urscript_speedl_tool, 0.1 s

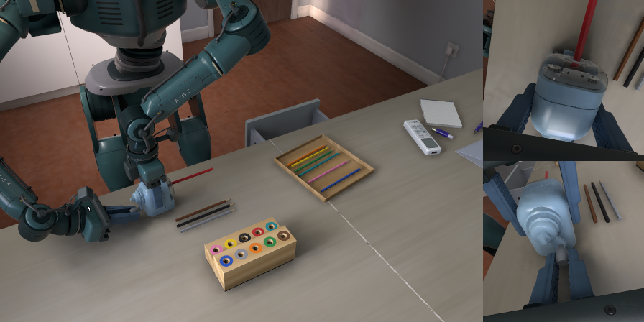R -258 734 668, 76 42 50, 55 1 -83, 13. L -215 713 710, 1 100 -1, 55 -1 -83, 61. Base. Camera 762, 0 65 76, 100 0 0

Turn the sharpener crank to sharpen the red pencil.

speedl(in_tool([-0.006, -0.121, -0.008, 0.00, 0.00, 0.00]), a=5) # right
rq_move(227) # right
speedl(in_tool([0.000, 0.000, 0.000, 0.00, 0.00, 0.00]), a=5) # left
rq_move(154) # left
set_base([0.000, 0.000, 0.00])
